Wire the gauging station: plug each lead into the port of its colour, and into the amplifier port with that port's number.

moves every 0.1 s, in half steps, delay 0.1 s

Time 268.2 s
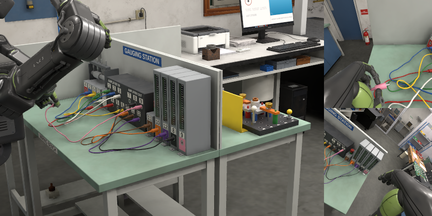C519 R442571608499600500585501553096t515488623i521606624m504606625r487607622l472604602e453552531 L382659735529586541583499444002t517466607i521443609m507455563r490457556l478458551e329592734

hold
Lt503486492i500514491
hold
hold
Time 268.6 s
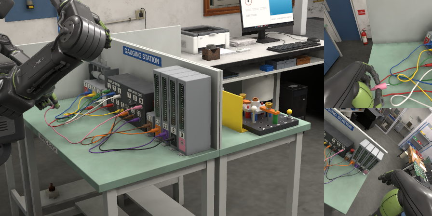C519 R442571608499600500585501553096t515488623i521606624m504606625r487607622l472604602e453552531 L383659731530586540581499441002t517466607i520443609m507455563r490457556l478458551e331592734

hold
Li503512492
Lt502491495i502509495m500499500 B500496500
Lt501493496i501506496 B500488500
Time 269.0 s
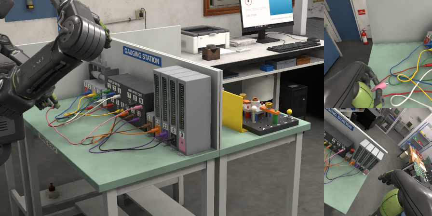C519 R442571608499600500585501553096t515488623i521606624m504606625r487607622l472604602e453552531 L383659732530586540581499441002t518466607i518443609m507455563r490457556l478458551e331592734

B500477500
B500466500
Lt501493497 B500457500
B500450500
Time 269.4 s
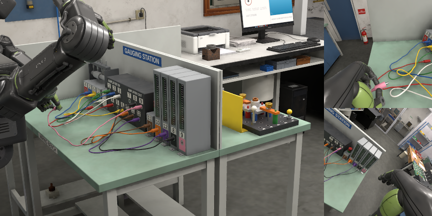C519 R445570604499600500585501553096t515488623i521606624m504606625r487607622l472604602e458552523 L386659727531587540581498441002t518466606i518443608m507455563r490457556l478458551e337592726

B500444499
B500440499
B500438500
B500437500
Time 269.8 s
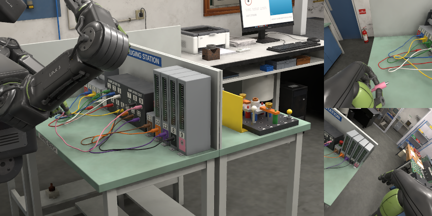C519 R460571580499600500585501553096t515488623i521606624m504606625r487607622l472604602e470552503 L400659704531587540581498441002t518466607i518443608m507455563r490457556l478458551e349592706

B500437500
B500440500
B500445500
B500451499
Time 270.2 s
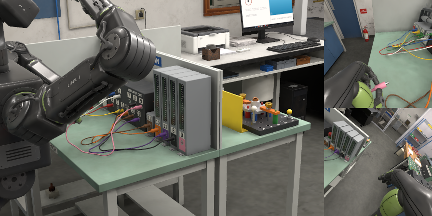C519 R473571560499600500585501553096t515488623i521606624m504606625r487607622l472604602e485552481 L413659684530586540581499441002t518466607i518443608m507455563r490457556l478458551e363592684

B500459499
B500467500
B500477500
B500487500
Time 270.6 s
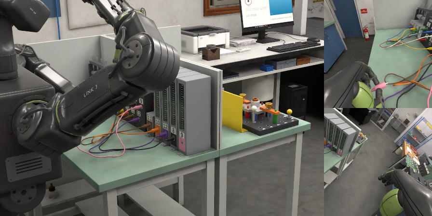C519 R485571541499600501585501553096t515488623i521606624m504606625r487607622l472604602e494551465 L425659665530586540581499441002t518466607i518443608m507455563r490457556l478458551e373592668

hold
hold
hold
hold
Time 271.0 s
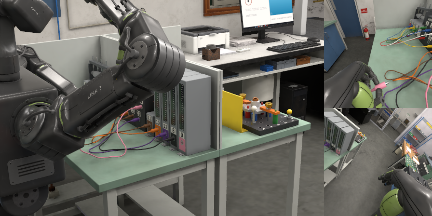C519 R486571539499600500585501553096t515488623i521606624m504606625r487607622l472604602e496551462 L427659663530587540581499441002t518466607i518443608m507455563r490457556l478458551e375592665

hold
L517498473500504500500
L532502449500506500500
L550504437500510500500
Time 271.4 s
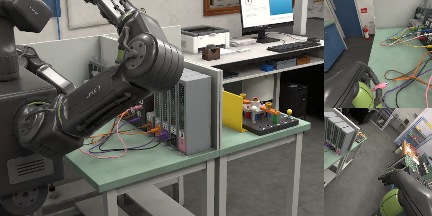C519 R486571539499600500585501553096t515488623i521606624m504606625r487607622l472604602e496552462 L427659662531586540581499441002t518466607i518443608m507455563r490457556l478458551e377592665

L567504435501512502500e619486484
L585504450500512500500e625462471
L593500471500512500500t500493496i501508496e603468468
L597500482500512500500t501491495i502509495e580484471
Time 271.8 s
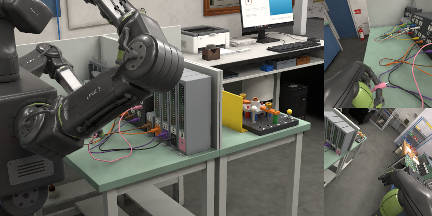C519 R486571539499600500585501553096t515488623i521606624m504606625r487607622l472604602e496552462 L439660649533587537576499435002t518466607i518443608m507455563r490457556l478458551e401589662

L596502489500512500500t501490495i502510495
L598502493500514500500t501488494i502511494
L600502492500514500500t501487493i502512493
L598502493500512500500t501486492i503514492
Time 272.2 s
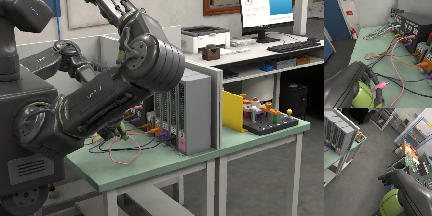C519 R486571539499600500585501553096t515488623i521606624m504606625r487607622l472604602e496552462 L464661645536587534569500428002t518466607i518443609m507455563r490457556l478458551e417588655

L599504495502512499500
L598512497502514499500
L595520504500514500500
L585524511500512500500
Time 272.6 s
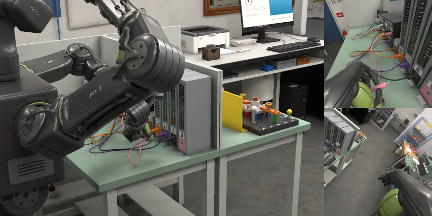C519 R486571539499600500585501553096t515488623i521606624m504606625r487607622l472604602e496552462 L486663644539587531562500422002t518466607i518443609m507455563r490457556l478458551e429590647

L572530516502510499500
L556528520501510497500
L539522522499508498500
L519512515
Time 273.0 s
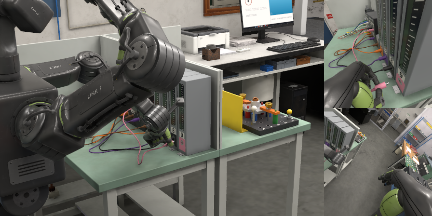C519 R486571539499600500585501553096t515488623i521606624m504606625r487607622l472604602e496552462 L503670646541587528556500417002t518466607i518443609m507455563r490457556l478458551e437595640

L503502505502502499500t501488493i503512492
Lt500489494i502511493
Lt500493497i501507496
hold
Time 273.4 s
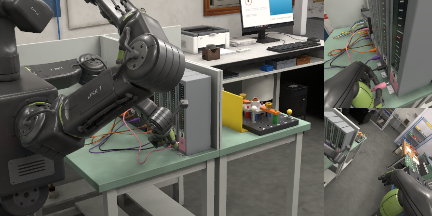C519 R486571539499600500585501553096t515488623i521606624m504606625r487607622l472604602e496552462 L505671648541587527554500416002t518466607i518443609m507455563r490457556l478458551e438596639

hold
L496500502
L496500505
hold
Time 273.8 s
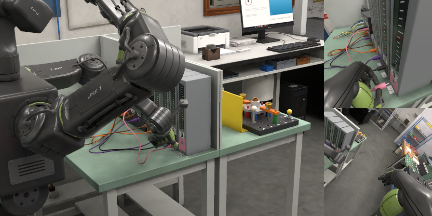C519 R486571539499600500585501553096t515488623i521606624m504606625r487607622l472604602e496552462 L505672648542587527554500416003t517466607i518443609m507455563r490457556l478458551e438597640

hold
hold
hold
L498498501498500501500
L506498506496500505500
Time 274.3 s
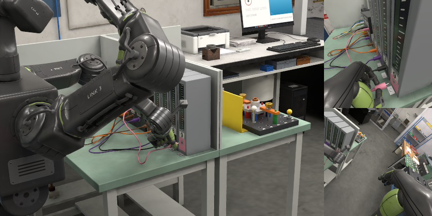C519 R486571539499600500585501553096t515488623i521606624m504606625r487607622l472604602e496552462 L505672649541587527554500416003t517466607i518443609m507455563r490457556l478458551e437597640

L513498511493500508500
L515500510493502508500
L510500510
L509498509
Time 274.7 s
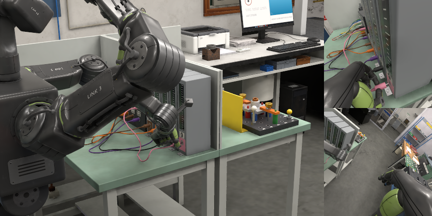C519 R486571539499600500585501553096t515488623i521606624m504606625r487607622l472604602e496552462 L508672651537590523554499416003t517466607i518443609m507455563r490457556l478458551e438597639

L507496505
L505496504t502492496
Lt502491496i502509495
Lt502490495i502510494
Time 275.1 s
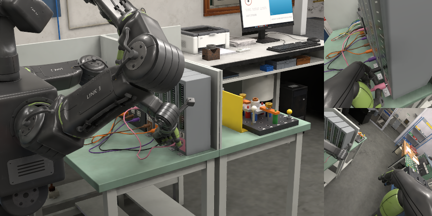C519 R486571538499600500585501553096t515488623i521606624m504606625r487607622l472604602e496552462 L509672651537590523554499416002t516466607i518443609m507455563r490457556l478458551e439597638

Lt502488494i502512493
Lt503487493i503513492
Lt503486492i503514491
L502498504
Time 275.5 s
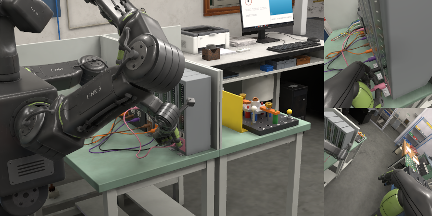C519 R486571539499600500585501553096t515488623i521606624m504606625r487607622l472604602e496552462 L509672651537590523554499416002t516466607i518443609m507455563r490457556l478458551e439597638

L505498504
L507498505
L510496506
L510496506
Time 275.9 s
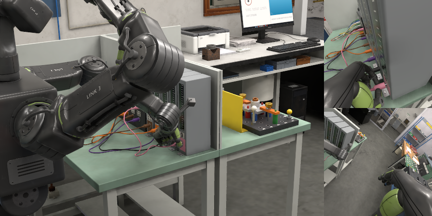C519 R486571539499600500585501553096t515488623i521606624m504606625r487607622l472604602e496552462 L509672652537590523554499416002t516465606i519443609m507455563r490457556l478458551e439598638

hold
hold
hold
L501496502t504488494i502513492
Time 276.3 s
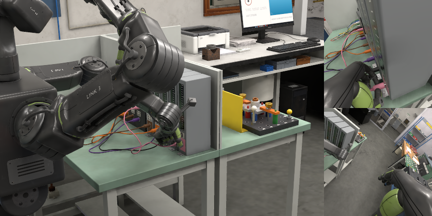C519 R486571539499600500585501553096t515488623i521606624m504606625r487607622l472604602e496552462 L510672652537590523554499416002t516465606i519442609m507455563r490457556l478458551e440598637

L497496499t502494498i501506497
Lt500501500i499500500
L497498499t499503500i499497500
L494504497503500494500t500505501i500496500
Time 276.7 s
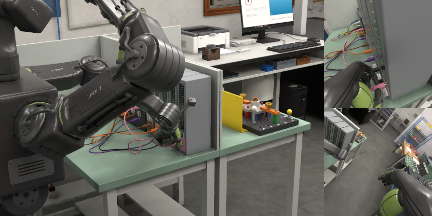C519 R486571539499600500585501553096t515488623i521606624m504606625r487607622l472604602e496552462 L510672652537590523554499416003t516466606i519442609m507455563r490457556l478458551e440598637

L489508492508500489500t500504500
L488506495506500490500t500500499i500498500
hold
Lt500499500i499498499m500501503r500501502l500501501
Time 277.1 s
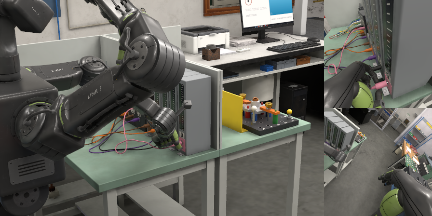C519 R486571539499600500585501553096t515488623i521606624m504606625r487607622l472604602e496552462 L509673651542587526554499416009t516470606i519438609m507455563r490457556l478458551e439598639

Lt501500501i499499499m500501506r500504504l500500503
Lr500501505l500501503
L500498500t501495500i500506499m500501509r500501508l501502507
L502494504503500501500t501495500
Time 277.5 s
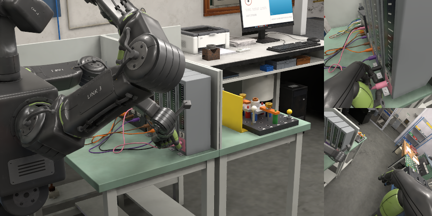C519 R486571539499600500585501553096t515488623i521606624m504606625r487607622l472604602e496552462 L508673651542587526554499416007t517468607i518437608m507456569r490459560l478459554e438598639

L502494504i501505500
Lt501498498i501503498m499500500
Lt502493495i502508495m500500497r500500498l500500498
Lt502488493i502513492r500500497l501500497
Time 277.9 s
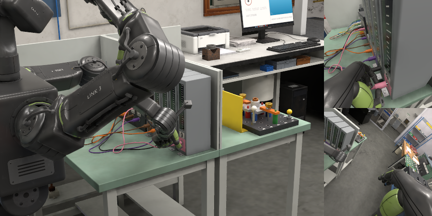C519 R486571539499600500585501553096t515488623i521606624m504606625r487607622l472604602e496552462 L509673651542587527554500416002t517466606i519441608m506457574r490460566l479461559e439598638

Lt502488494m500500497r500500497
Lt502488494m500500497r500500497l501499497
Lm500500497r500500497
Lm500500497l500500498
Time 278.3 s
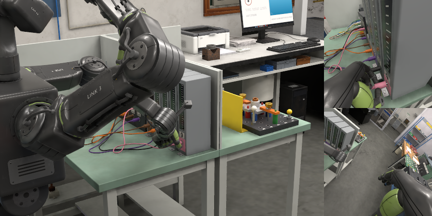C519 R486571539499600500585501553096t515488623i521606624m504606625r487607622l472604602e496552462 L509673651542587527554500416000t517464605i518442607m506457569r490460562l479460555e439598638

Lm500500497r500499497l500500498
L501496502t503484491i504516491m500500497l500500498
L504496500t503482490i504518490m500500497r500499497l500499498
L509498500i504518489
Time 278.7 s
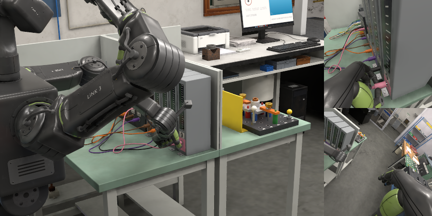C519 R486571539499600500585501553096t515488623i521606624m504606625r487607622l472604602e496552462 L509673651542587527554500416000t517464605i518442607m506456566r490459558l479460553e439598638

L512496501m500499498r500499498l500499499
L514496504t504482490l500499499
L516496505
L517496507
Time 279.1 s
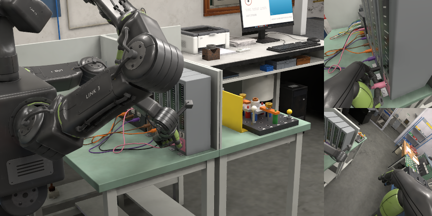C519 R486571539499600500585501553096t515488623i521606624m504606625r487607622l472604602e496552462 L510673652542587527554501416000t516464605i518442607m506456563r490458556l478459551e440599637

L515494508
L515494508
L515494508
L515494508
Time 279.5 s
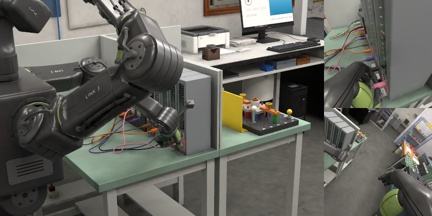C519 R485571538499600500585501553096t515488623i521606624m504606625r487607622l472604602e496552462 L510673652541587527554500416000t515463605i518441607m506455563r490458556l478458551e440599637

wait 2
L506496503t505483491i504518490r499499500
L500496500502500499500t504490495i502511494m500500503r500501502l501501502
L500498500501500502500t502500500i500501499m500502507r500502506l501502506
L500496500t501505501i499496500m500501508r500502508l500502505
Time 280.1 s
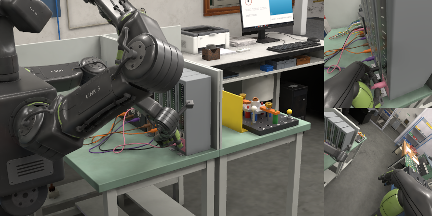C519 R486571539499600500585501553096t515488623i521606624m504606625r487607622l472604602e496552462 L510673652542586528554501416000t516464605i518441607m506456564r490458557l478459551e440599637

L490484494500500500500t502505502m500500507r500501507l500501503
L474472489500498500500t502505501i500497500l500500502
L453462493500496500500t501502500i500499500
L437458509500494500500t499500500m500500501l500500502
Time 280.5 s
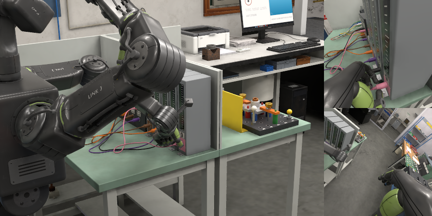C519 R487571539499600500585501553096t515488623i521606624m504606625r487607622l472604602e496552462 L508670651541587528555501416007t518469607i518437608m506457573r490460565l478461557e439597638

L427460530498494501500t499499500i500501500
L426464544498494501500
L426466549500492500500l501500501
L430468547500494500500
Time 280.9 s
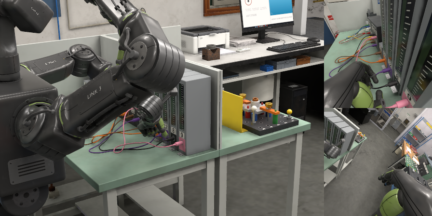C519 R486571539499600500585501553096t515488623i521606624m504606625r487607622l472604602e496552462 L494662656540587530558501419007t517469606i518437608m507457574r490460566l478461559e428589648

L441474538500496500500
L458482527500496500500
L479490511
hold
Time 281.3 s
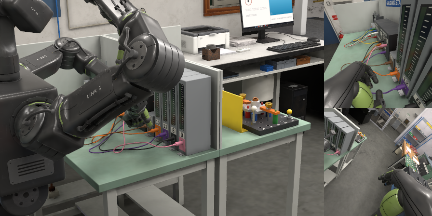C519 R486571539499600500585501553096t515488623i521606624m504606625r487607622l472604602e496552462 L482656664540586531561501421007t517469606i518437608m507457574r490460566l479461559e416585655

L499498498
hold
L497498499
hold
B500502500
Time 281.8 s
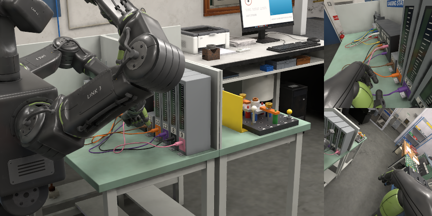C519 R486571539499600500585501553096t515488623i521606624m504606625r487607622l472604602e496552462 L481656665539586531561501421007t517469606i518437608m507457574r490460566l479461559e415585656

B500507500
B500515500
B500523500
B500531501
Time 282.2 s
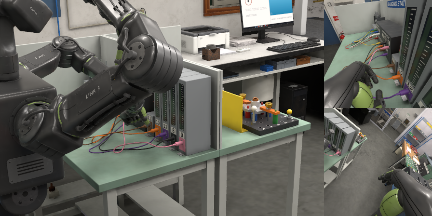C519 R485571541499600501585501553096t515488623i521606624m504606625r487607622l472604602e494552465 L479656668539586532561501421007t517469606i518437608m507457574r490460566l479461559e414585658

B500538501
B500544501
B500549500
B500554500
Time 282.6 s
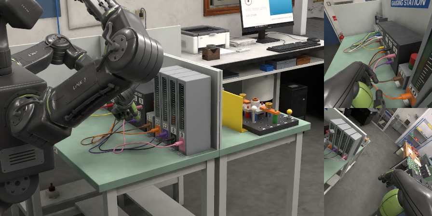C519 R476571555499600500585501553096t515488623i521606624m504606625r487607622l472604602e486551478 L471656681539586532562501421007t517469606i518437608m507457574r490460566l479461559e405585672

B500558501
B499561501
B499564501
B500567501
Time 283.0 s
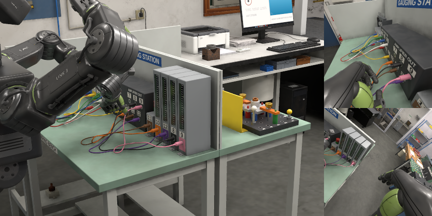C519 R463571576499600500585501553096t515488623i521606624m504606625r487607622l472604602e473552499 L457656702539586532562501421007t517469606i518437608m507457574r490460566l479461559e392585692

B500566501
B500566501
B500565501
B500563500
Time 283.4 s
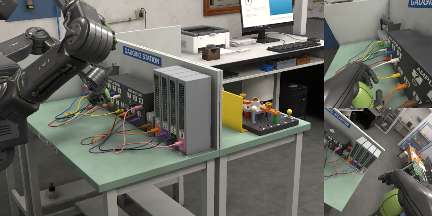C519 R445571604499600500584501554096t515488623i521606624m504606625r487607622l472604602e458552524 L439656730539586532562501422007t517469606i518437608m507457574r490460566l479461559e376585717

B500559500
B500555501
B500551501
B500545501
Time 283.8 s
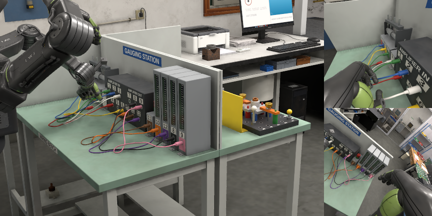C519 R431571625499600500584501554096t515488623i521606624m504606625r487607622l472604602e444552546 L425656751539586532562501422007t517469606i518437608m507457574r490460566l479461559e361585739

B500539500
B500532500
B500525500
B500517501
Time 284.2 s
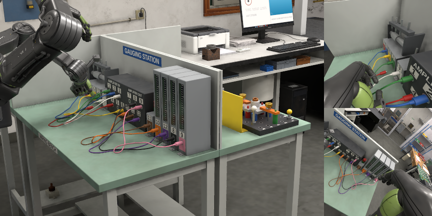C519 R423571639499600500584501554096t515488623i521606624m504606625r487607622l472604602e434552560 L416656765539586532562501422007t517469606i518437608m507457574r490460566l479461559e352585753

B500510500
hold
hold
hold
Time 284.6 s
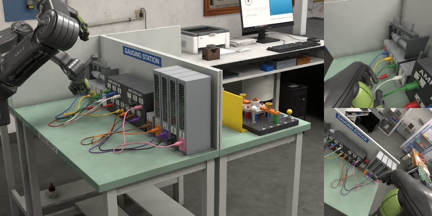C519 R421571642499600500584501554096t515488623i521606624m504606625r487607622l472604602e432552565 L415656768539586532562501422007t517469606i518437608m507457574r490460566l479461559e349585758

hold
hold
L486500521
L474504541500498500500
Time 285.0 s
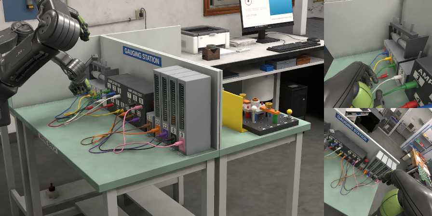C519 R421571641499600500584501554096t515488623i521606624m504606625r487607622l472604602e432552565 L415656768539586532562501422007t517469606i518437608m507457574r490460566l479461559e349585758

L466516555500496500500
L463530563500496500500
L465548557500496500500
L471558547500496500500
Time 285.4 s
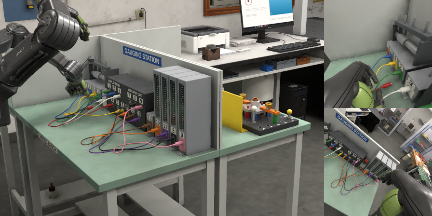C519 R421571641499600500584501554096t515488623i521606624m504606625r487607622l472604602e432552565 L409660778538587533564501423007t517469606i518437608m507457574r490460566l479461559e342587761

L480552531
L490540519501498497500
L495520507
hold
